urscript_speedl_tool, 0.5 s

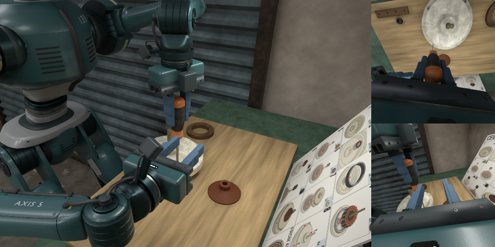R 2 296 433, 50 0 86, 86 0 -50, 44. L -17 281 527, 0 100 0, 77 0 64, 29. Base. Camera 1318, 0 49 87, 100 0 0

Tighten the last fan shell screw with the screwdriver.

speedl(in_tool([0.000, 0.000, 0.000, 0.00, 0.00, 0.00]), a=5) # right
rq_move(153) # right
speedl(in_tool([0.000, 0.001, -0.017, 0.00, 0.00, -1.06]), a=5) # left
rq_move(255) # left
set_base([0.000, 0.000, 0.000])
